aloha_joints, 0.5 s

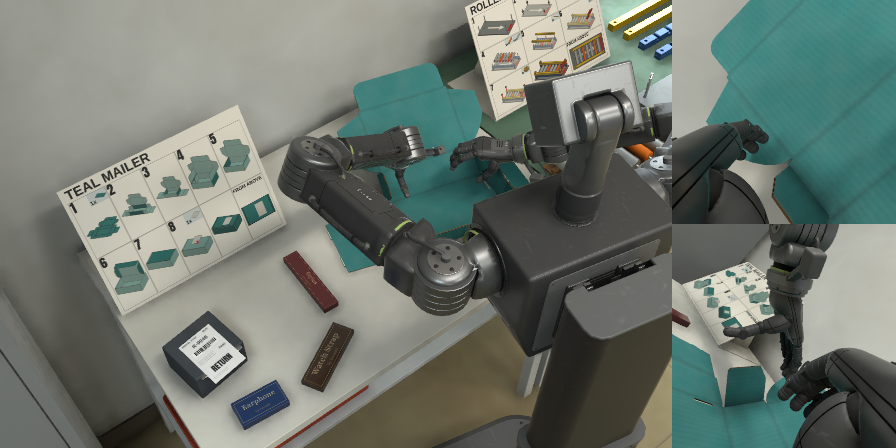R joints 68 59 -99 113 -7 -3 76, 486 -89 116, 28 44 -85, 48 71 52, 57, tips 12 4 104, 18 74 106, 3 75 106, -11 74 102, -23 76 91. L joints 96 25 -119 100 52 -58 92, 552 60 102, -5 0 -100, -100 3 5, 81, tips 13 31 89, 18 -110 90, 3 -110 91, -11 -111 87, -26 -106 69. Torso joints 794. Base. Camera -549 598 1391, 61 -22 -76, -39 -92 -5
[1.672, 0.430, -2.086, 1.739, 0.900, -1.004, 1.605, 1.00, 0.013, 0.031, 0.089, 0.018, -0.110, 0.090, 0.003, -0.110, 0.091, -0.011, -0.111, 0.087, -0.026, -0.106, 0.069, 1.183, 1.027, -1.731, 1.970, -0.130, -0.045, 1.331, 0.71, 0.012, 0.004, 0.104, 0.018, 0.074, 0.106, 0.003, 0.075, 0.106, -0.011, 0.074, 0.102, -0.023, 0.076, 0.091, 0.794, 0.000, 0.000, 0.000]

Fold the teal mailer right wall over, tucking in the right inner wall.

[1.671, 0.431, -2.086, 1.740, 0.898, -1.003, 1.607, 1.00, 0.013, 0.031, 0.089, 0.018, -0.109, 0.090, 0.003, -0.110, 0.091, -0.011, -0.111, 0.088, -0.026, -0.105, 0.070, 1.658, 0.719, -2.251, 1.983, 0.391, -0.431, 1.288, 0.71, 0.012, 0.004, 0.104, 0.018, 0.075, 0.106, 0.003, 0.075, 0.106, -0.011, 0.075, 0.102, -0.024, 0.077, 0.091, 0.795, 0.000, 0.000, 0.000]
